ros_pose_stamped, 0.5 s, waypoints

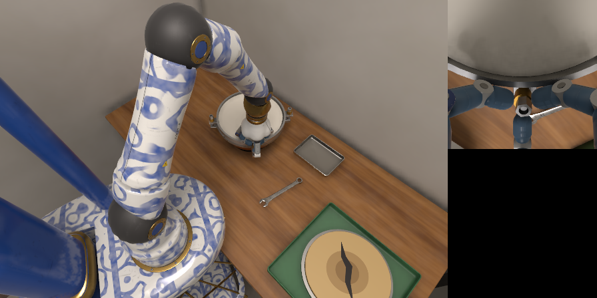R 401 208 888, -1 0 -100, 69 -73 -1, 19, tips 0 -17 132, 16 9 132, -15 9 133. Base. Camera 191 -252 1642, 13 54 -83, 94 -33 -7
pose: {position: {x: 0.4014, y: 0.2078, z: 0.8883}, orientation: {x: -0.930, y: -0.369, z: 0.005, w: 0.002}}
gripper: {position: 0.0192}
thumb: {thumb_x: 0.0000, thumb_y: -0.0173, thumb_z: 0.1321}
index: {index_x: 0.0158, index_y: 0.0089, index_z: 0.1324}
middle: {middle_x: -0.0150, middle_y: 0.0087, middle_z: 0.1325}
base: {forward: 0.0000, left: 0.0000, turn_left: 0.000}

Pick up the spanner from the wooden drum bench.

pose: {position: {x: 0.4078, y: 0.2020, z: 0.9050}, orientation: {x: -0.933, y: -0.361, z: 0.005, w: 0.002}}
gripper: {position: 0.0335}
thumb: {thumb_x: 0.0000, thumb_y: -0.0250, thumb_z: 0.1320}
index: {index_x: 0.0220, index_y: 0.0127, index_z: 0.1324}
middle: {middle_x: -0.0221, middle_y: 0.0121, middle_z: 0.1326}
